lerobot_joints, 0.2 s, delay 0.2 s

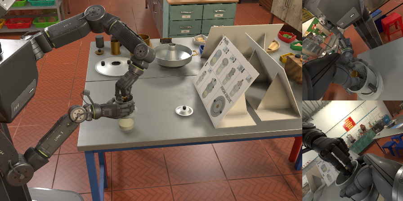R joints 10 -1 -45 114 -24 -42 112, 480 133 141, 41 90 -12, 91 -41 0, 72, tips 13 -4 104, 18 81 105, 4 81 105, -11 81 102, -23 79 90. L joints 113 32 -125 82 151 -81 -107, 481 134 162, 0 0 -100, 75 66 0, 15, tips 13 -25 105, 20 -52 106, 6 -52 105, -9 -36 47, -18 -35 43. Torso joints 683. Base. Camera 726 -898 836, -11 83 -55, 99 13 0
{"right_j1.pos": 9.6, "right_j2.pos": -1.1, "right_j3.pos": -45.2, "right_j4.pos": 114.1, "right_j5.pos": -23.9, "right_j6.pos": -41.6, "right_j7.pos": 111.7, "right_grip.pos": 90, "right_thumb_x.pos": 12.8, "right_thumb_y.pos": -3.6, "right_thumb_z.pos": 104.3, "right_index_x.pos": 17.6, "right_index_y.pos": 81.4, "right_index_z.pos": 105.3, "right_middle_x.pos": 3.5, "right_middle_y.pos": 81.3, "right_middle_z.pos": 105.0, "right_ring_x.pos": -10.6, "right_ring_y.pos": 80.6, "right_ring_z.pos": 102.2, "right_little_x.pos": -22.7, "right_little_y.pos": 78.9, "right_little_z.pos": 90.2, "left_j1.pos": 113.3, "left_j2.pos": 31.5, "left_j3.pos": -124.7, "left_j4.pos": 81.7, "left_j5.pos": 150.9, "left_j6.pos": -80.8, "left_j7.pos": -106.9, "left_grip.pos": 18, "left_thumb_x.pos": 13.4, "left_thumb_y.pos": -24.7, "left_thumb_z.pos": 104.5, "left_index_x.pos": 19.8, "left_index_y.pos": -51.9, "left_index_z.pos": 105.6, "left_middle_x.pos": 5.8, "left_middle_y.pos": -52.2, "left_middle_z.pos": 105.1, "left_ring_x.pos": -8.7, "left_ring_y.pos": -36.0, "left_ring_z.pos": 47.1, "left_little_x.pos": -18.2, "left_little_y.pos": -34.7, "left_little_z.pos": 42.5, "t1.pos": 682.6, "forward.pos": 0.0, "left.pos": 0.0, "turn_left.pos": 0.0}

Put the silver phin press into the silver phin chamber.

{"right_j1.pos": 9.6, "right_j2.pos": -1.1, "right_j3.pos": -45.2, "right_j4.pos": 114.0, "right_j5.pos": -23.8, "right_j6.pos": -41.6, "right_j7.pos": 111.7, "right_grip.pos": 71, "right_thumb_x.pos": 11.5, "right_thumb_y.pos": 18.3, "right_thumb_z.pos": 105.3, "right_index_x.pos": 17.7, "right_index_y.pos": 71.5, "right_index_z.pos": 107.2, "right_middle_x.pos": 3.4, "right_middle_y.pos": 75.3, "right_middle_z.pos": 105.1, "right_ring_x.pos": -10.8, "right_ring_y.pos": 76.6, "right_ring_z.pos": 102.7, "right_little_x.pos": -22.6, "right_little_y.pos": 78.9, "right_little_z.pos": 90.5, "left_j1.pos": 114.3, "left_j2.pos": 33.9, "left_j3.pos": -125.4, "left_j4.pos": 84.4, "left_j5.pos": 151.3, "left_j6.pos": -75.9, "left_j7.pos": -100.5, "left_grip.pos": 18, "left_thumb_x.pos": 13.4, "left_thumb_y.pos": -23.9, "left_thumb_z.pos": 104.5, "left_index_x.pos": 19.3, "left_index_y.pos": -52.7, "left_index_z.pos": 105.6, "left_middle_x.pos": 6.4, "left_middle_y.pos": -52.9, "left_middle_z.pos": 105.2, "left_ring_x.pos": -9.0, "left_ring_y.pos": -35.4, "left_ring_z.pos": 46.8, "left_little_x.pos": -17.9, "left_little_y.pos": -34.7, "left_little_z.pos": 42.4, "t1.pos": 682.3, "forward.pos": 0.0, "left.pos": -0.2, "turn_left.pos": 0.0}
